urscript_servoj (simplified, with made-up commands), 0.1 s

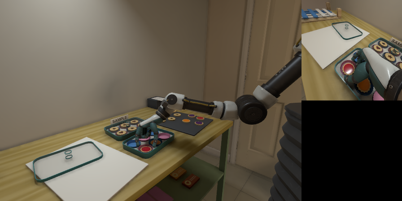R joints 30 8 71 30 -62 7, 616 -205 36, 3 46 -89, 100 -7 0, 40, tips 15 9 125, 15 84 125, 6 44 73, -10 40 65, -21 39 59. Torso joints 430. Base. Camera 480 440 411, 16 -95 -26, -99 -16 -3
servoj([0.5174, 0.1336, 1.2375, 0.5303, -1.0792, 0.1216])
rq_move(150)
set_thumb([0.015, 0.009, 0.125])
set_index([0.015, 0.084, 0.125])
set_middle([0.006, 0.044, 0.073])
set_ring([-0.010, 0.040, 0.065])
set_little([-0.021, 0.039, 0.059])
set_torso([0.430])
set_base([0.000, 0.000, 0.0000])

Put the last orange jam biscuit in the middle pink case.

servoj([0.5102, 0.1480, 1.3134, 0.5231, -1.1367, 0.1600])
rq_move(149)
set_base([0.000, 0.000, -0.0002])
